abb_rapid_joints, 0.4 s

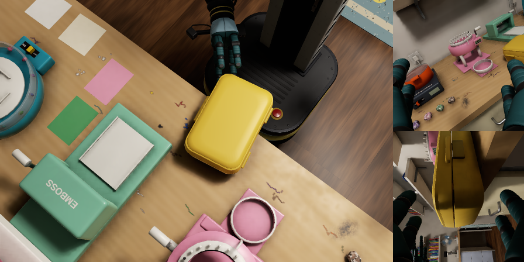R joints -25 31 -42 115 -149 -13 -26, 334 8 38, 73 69 -5, -4 -3 -100, 99, tips 19 -58 131, 19 57 131, -19 58 131, -19 -58 131. L joints -38 0 72 127 120 -77 -5, 275 429 225, 93 -37 -7, -36 -83 -43, 112, tips 19 66 131, 19 -66 131, -19 -66 131, -19 66 131. Torso joints 633. Camera 688 220 902, -21 -20 -96, -63 78 -2
T_ROB_R: MoveAbsJ [-25.3,30.8,-41.8,114.8,-148.7,-12.6,-26.5], vmax, fine, tool0;
T_ROB_R: g_MoveTo 99.3;
T_ROB_R: Set_thumb [18.7,-58.0,131.0];
T_ROB_R: Set_index [18.6,57.5,131.0];
T_ROB_R: Set_middle [-18.6,57.6,131.2];
T_ROB_R: Set_ring [-18.6,-58.0,131.2];
T_ROB_L: MoveAbsJ [-38.4,0.4,72.1,127.5,119.7,-76.6,-4.8], vmax, fine, tool0;
T_ROB_L: g_MoveTo 111.7;
T_ROB_L: Set_thumb [18.6,66.1,131.0];
T_ROB_L: Set_index [18.6,-66.2,131.0];
T_ROB_L: Set_middle [-18.6,-66.2,131.0];
T_ROB_L: Set_ring [-18.6,66.2,131.0];
Set_torso [633.0];

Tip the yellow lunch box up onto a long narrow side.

T_ROB_R: MoveAbsJ [-17.6,25.4,-44.4,110.1,-139.8,-8.5,-35.1], vmax, fine, tool0;
T_ROB_R: g_MoveTo 82.0;
T_ROB_R: Set_thumb [18.7,-51.4,132.1];
T_ROB_R: Set_index [18.6,47.8,132.6];
T_ROB_R: Set_middle [-18.6,48.1,132.7];
T_ROB_R: Set_ring [-18.6,-48.5,132.8];
T_ROB_L: MoveAbsJ [-38.4,0.4,72.1,127.4,119.7,-76.6,-4.9], vmax, fine, tool0;
